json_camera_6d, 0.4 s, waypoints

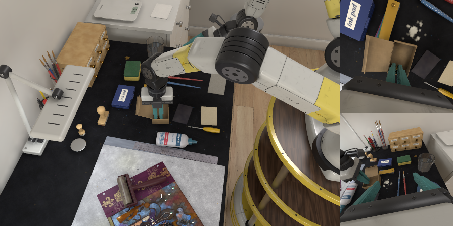R 68 -224 1220, -78 39 48, -2 -80 61, 110. L -44 10 1201, 1 60 80, 100 -3 1, 9. Camera 993, -1 -60 -80
{"right": {"position": [0.068, -0.224, 1.220], "rotation": [-0.620, -0.465, -0.631, -0.019, -0.796, 0.605], "gripper": 0.110}, "left": {"position": [-0.044, 0.010, 1.201], "rotation": [-0.028, -0.797, 0.603, 1.000, -0.027, 0.011], "gripper": 0.009}}

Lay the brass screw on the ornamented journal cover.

{"right": {"position": [0.068, -0.224, 1.220], "rotation": [-0.621, -0.464, -0.632, -0.019, -0.797, 0.604], "gripper": 0.110}, "left": {"position": [-0.041, -0.004, 1.151], "rotation": [-0.028, -0.798, 0.602, 1.000, -0.026, 0.012], "gripper": 0.006}}
